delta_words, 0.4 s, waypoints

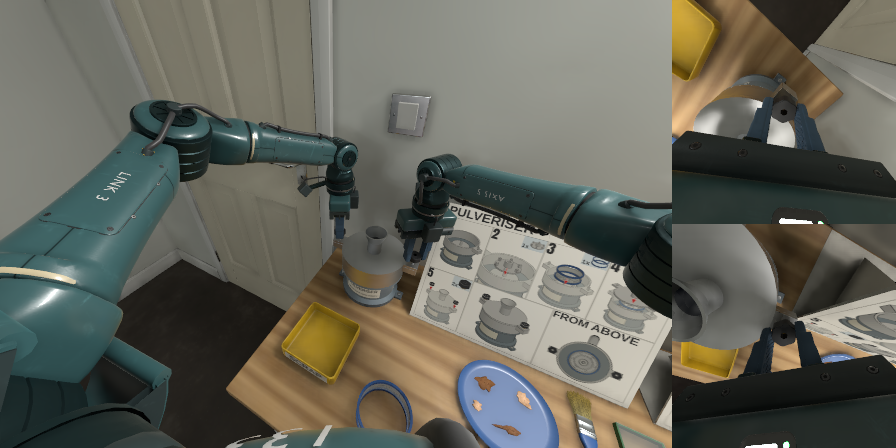R 187 397 407, -1 100 1, 99 1 14, 28. L 10 397 503, 1 100 0, 3 0 100, 28. Base. Camera 564, 0 60 80, 100 0 0

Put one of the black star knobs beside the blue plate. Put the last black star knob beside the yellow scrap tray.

R up 14 near 8 ccw 1 close 28 L up 14 near 10 cw 2 close 28 B500500500
